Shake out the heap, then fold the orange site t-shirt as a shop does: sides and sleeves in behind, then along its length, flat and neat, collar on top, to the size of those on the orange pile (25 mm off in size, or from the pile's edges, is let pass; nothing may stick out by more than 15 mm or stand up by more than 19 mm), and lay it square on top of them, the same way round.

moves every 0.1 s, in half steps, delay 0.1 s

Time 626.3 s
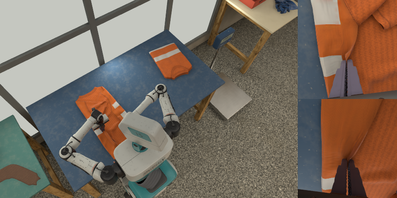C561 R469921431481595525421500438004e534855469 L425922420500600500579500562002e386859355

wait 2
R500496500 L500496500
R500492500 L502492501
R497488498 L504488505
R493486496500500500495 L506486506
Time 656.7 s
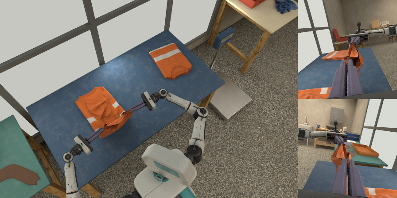C561 R478855428414505450450496586005e602861427 L437855396569506572572504431003e411869277

hold
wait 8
B505500500
B517500500
B531500499
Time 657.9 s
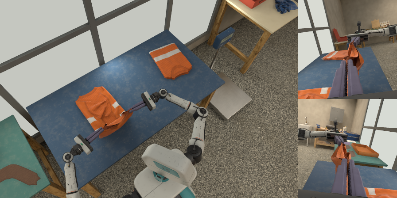C561 R477855429414505450450495586005e601861430 L436855397569506572572505431003e409869279

B544500499
L499502502499502497500 B553500499
L499502502 B558500499
B560500499
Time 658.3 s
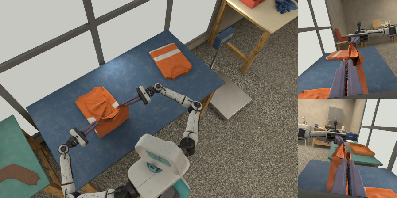C561 R465855446413505450450496587005e588861447 L424855413569505572572504430003e396869298

B558500499
B553500499
B545500499
B534500500
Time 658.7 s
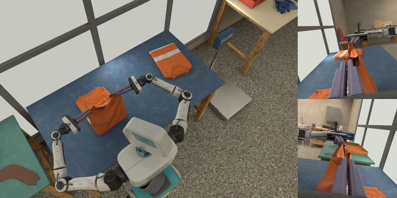C561 R450855466413505450450496587005e574861466 L409856434570505571571504430003e381869317

B521500500
hold
L502496497500498500500
hold
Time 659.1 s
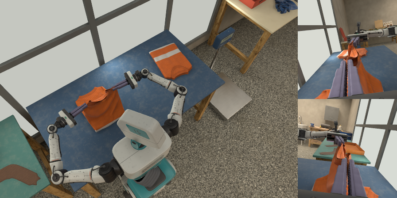C561 R446855472413505450450496587005e570861470 L404856440570505571571504430003e378869321

hold
hold
hold
hold
